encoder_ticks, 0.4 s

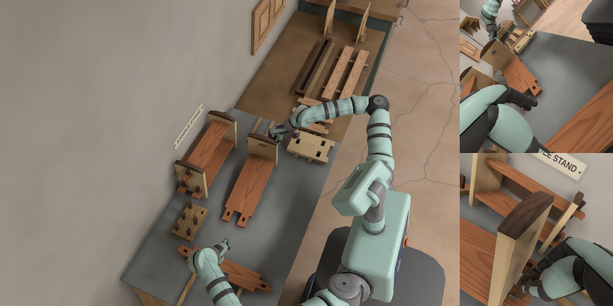R joints 100 100 -89 112 106 -45 53, 551 -326 938, 0 31 -95, 100 1 1, 0, tips 13 31 105, 13 49 106, 6 38 54. L joints 94 81 -71 94 156 -83 -36, 525 237 955, 0 0 -100, 0 100 0, 81, tips 13 10 103, 18 -85 105, 3 -90 105. Torso joints 152. Base. Camera 217 750 2363, 27 -54 -80, -91 -42 -3
3189,3190,1032,3317,3252,1537,2647,0,13,31,105,13,49,106,6,38,54,3117,2969,1238,3120,3819,1102,1633,81,13,10,103,18,-85,105,3,-90,105,152,0,0,2048

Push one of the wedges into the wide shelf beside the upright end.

3183,3179,1032,3330,3217,1548,2682,0,14,40,102,14,40,103,5,38,54,3117,2970,1238,3120,3819,1102,1633,81,13,10,104,18,-89,104,3,-89,105,153,0,0,2048
